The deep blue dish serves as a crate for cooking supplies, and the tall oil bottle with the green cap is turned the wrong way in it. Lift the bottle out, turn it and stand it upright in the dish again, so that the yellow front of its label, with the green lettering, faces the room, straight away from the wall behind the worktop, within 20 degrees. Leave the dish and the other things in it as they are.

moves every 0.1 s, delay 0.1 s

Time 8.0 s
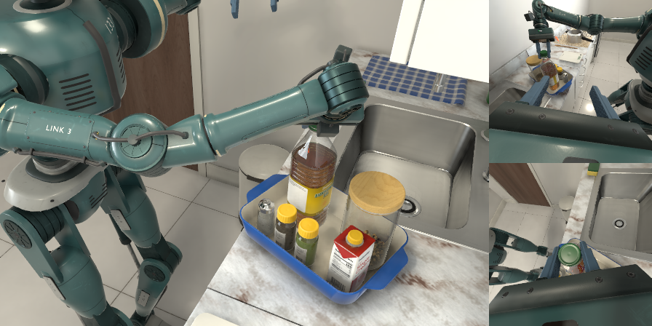C539 R539619433501573568600500498036e467600389 L509590501495539408404524516078e460612586

hold
hold
R500490500
R500478500
R500462501
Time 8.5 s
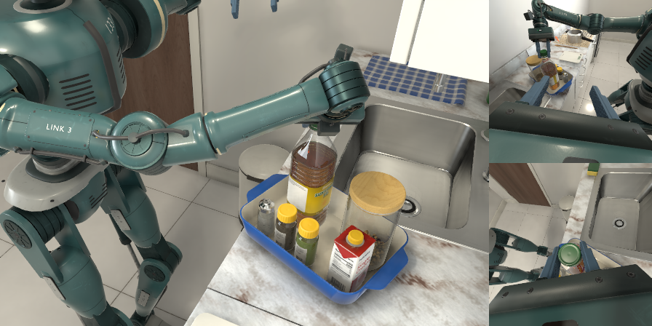C539 R539618433501573568600501498036e467599390 L509590501495539408404524516078e460612586

R499453500500502499500
R500459500500510499500
R502471498500518500500e495507480
R503485497501523500500
R502492499501525499500
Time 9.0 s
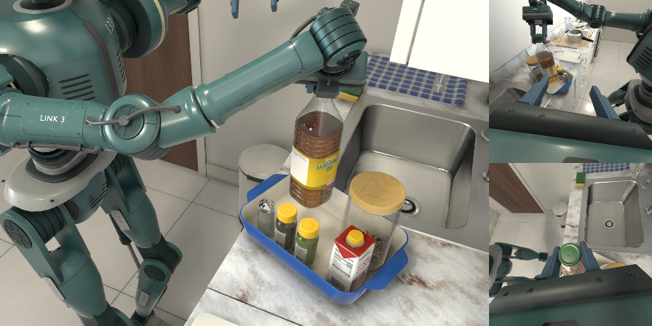C539 R540599433513574566598500480036e466591389 L509590501495539408404524516078e460612586

R501497500501525499500
R501497499501525500500
R502497498500525500500
R501498498500526500500
R501498498500526500500
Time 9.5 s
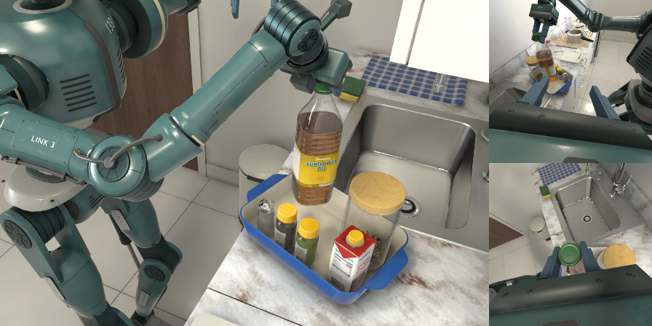C539 R542598432543573553578500437036e462600377 L509590501495539408404524516078e460612586

R501497498500525500500e497501495
R501497497500525499500
R500497497500525499500
R500497496500525500500
R499497497500526500500
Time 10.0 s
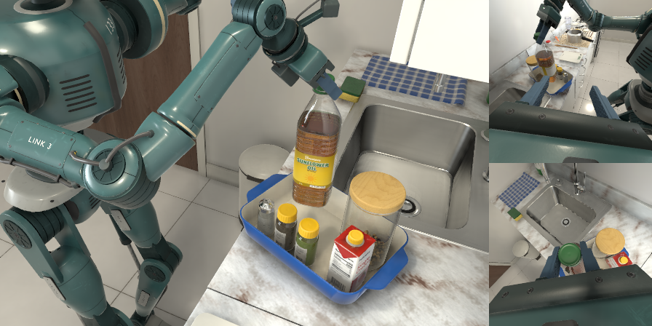C539 R542599430563573527541500409036e461601374 L509590501495539408404524516078e460613586

R499497497500526500500e505494511 Le499500500
R499497497500525500500
R499498496500526500500
R498498496500526499500
R498497497500525499500
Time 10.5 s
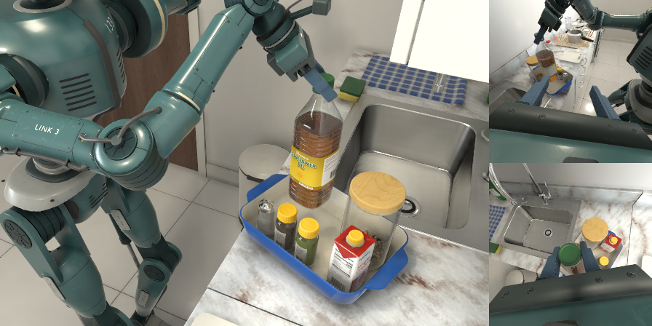C539 R542599429568573495493500400036e464597380 L509590501495539408404524516078e460612586

R498497497500526500500e505479519
R497497497499526500500e503472518
R497497496499526500500e501470519
R496498497500525500500e501472522
R496498497500525499500e500476524
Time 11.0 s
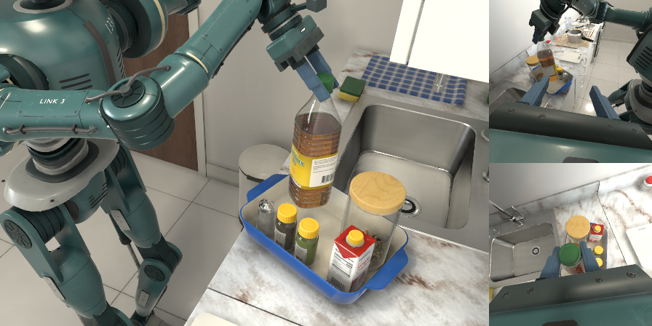C539 R542599427558573464448500415036e466586390 L509590501495539408404524516078e460612586

R496497498499525499500e499476529
R496497497499525500500e499479534
R496497498500523500500e498483534
R496497499500521500500e496487534
R497497499499515499500e497491527
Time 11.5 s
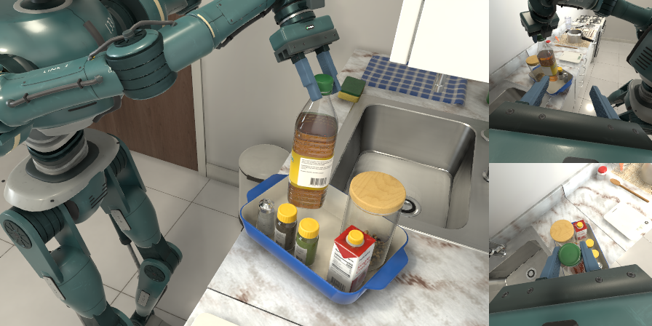C539 R540599425538574444418500443036e466575406 L509590501495539408404524516078e460613586

R497497500499508499500
R498497499500504500500
hold
hold
hold
